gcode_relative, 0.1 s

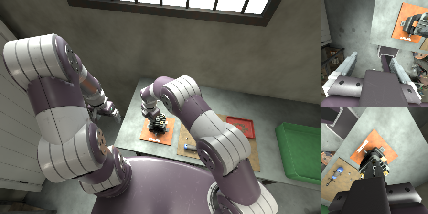R 397 149 978, 0 0 -100, 57 82 0, 9. L 300 333 1084, -1 0 -100, 0 -100 0, 94. Base. Camera 10 16 1717, 54 11 -84, 21 -98 0

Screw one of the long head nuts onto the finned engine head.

T1 G91 G1 X0.2 Y0.7 Z0.4 A0.0 B0.0 C-12.8 S0.0
